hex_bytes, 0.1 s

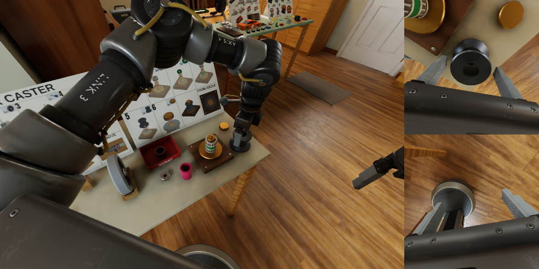R 414 349 146, 0 100 0, 95 0 -31, 110. L 150 450 406, 0 100 0, 53 0 85, 90. Base. Head 18 48. Camera 1288, 0 74 67, 100 0 0

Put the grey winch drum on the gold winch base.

8008008008008008000008008008008008008008C3800800800800800
